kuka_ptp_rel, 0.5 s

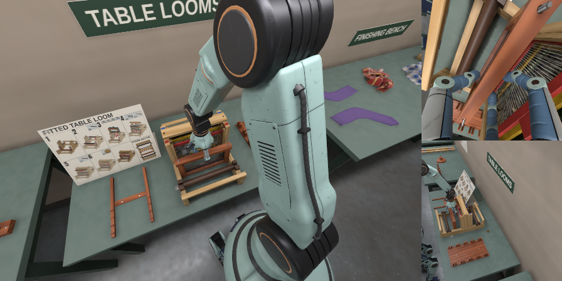R joints -1 20 124 -2 30 13, 376 5 161, -3 -2 -100, 98 -17 -2, 45, tips 0 -33 147, 25 16 145, -25 16 145. Torso joints 278. Base. Head -31 54. Camera 35 172 779, 50 -30 -81, -52 -86 0

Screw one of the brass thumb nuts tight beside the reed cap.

PTP_REL {A1 0.01, A2 -2.62, A3 -0.43, A4 0.18, A5 3.01, A6 -0.23}
GRIP(49.0)
SET_index({index_x 0.5, index_y -0.1, index_z 1.0})
